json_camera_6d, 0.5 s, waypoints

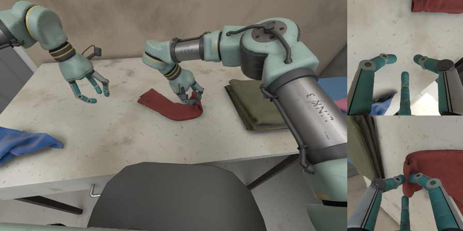R 94 -73 594, 60 46 65, -74 1 67, 35, tips 0 -7 146, 11 8 147, -48 28 147. L -271 -77 537, 25 63 73, 97 -12 -23, 39, tips 0 28 146, 24 -14 147, -24 -14 146. Base. Head 3 50. Camera 1261, 0 -64 -77
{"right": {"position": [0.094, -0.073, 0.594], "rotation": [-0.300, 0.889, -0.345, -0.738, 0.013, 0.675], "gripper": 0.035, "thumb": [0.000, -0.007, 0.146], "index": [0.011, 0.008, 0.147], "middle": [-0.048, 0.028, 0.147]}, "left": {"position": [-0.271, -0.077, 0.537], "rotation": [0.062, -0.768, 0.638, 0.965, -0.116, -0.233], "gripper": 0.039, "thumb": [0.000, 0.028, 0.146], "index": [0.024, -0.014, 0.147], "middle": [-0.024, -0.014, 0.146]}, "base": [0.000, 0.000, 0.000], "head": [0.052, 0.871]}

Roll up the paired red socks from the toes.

{"right": {"position": [0.091, -0.069, 0.598], "rotation": [-0.266, 0.913, -0.310, -0.676, 0.053, 0.735], "gripper": 0.020, "thumb": [0.000, 0.000, 0.143], "index": [0.001, 0.000, 0.142], "middle": [-0.048, 0.027, 0.147]}, "left": {"position": [-0.270, -0.077, 0.537], "rotation": [0.062, -0.768, 0.638, 0.966, -0.116, -0.233], "gripper": 0.040, "thumb": [0.000, 0.028, 0.147], "index": [0.024, -0.015, 0.147], "middle": [-0.024, -0.014, 0.146]}, "base": [0.000, 0.000, 0.000], "head": [0.043, 0.868]}
